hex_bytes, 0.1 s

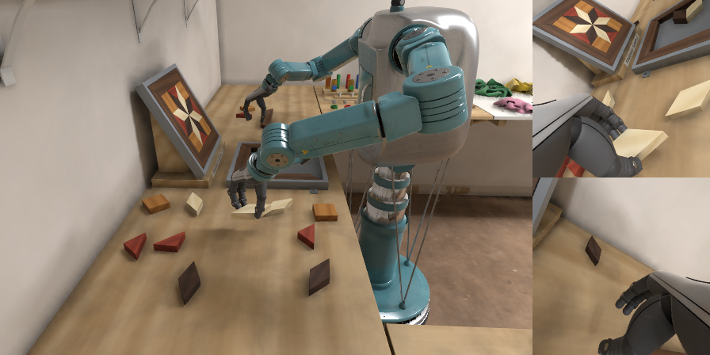R -47 449 1373, 0 100 -1, -86 1 51, 50, tips 15 15 124, 21 79 126, 4 79 126. L -41 449 693, 0 100 0, 70 0 -71, 36, tips 15 -20 125, 21 -71 125, 4 -71 125. Base. Camera 519, 0 47 88, 100 0 0

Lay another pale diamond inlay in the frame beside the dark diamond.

7458F37FA7FB7FD9867A88008008008008008008008008008F76FB8077F87F78CDC8E800800800800800800800800800800800800
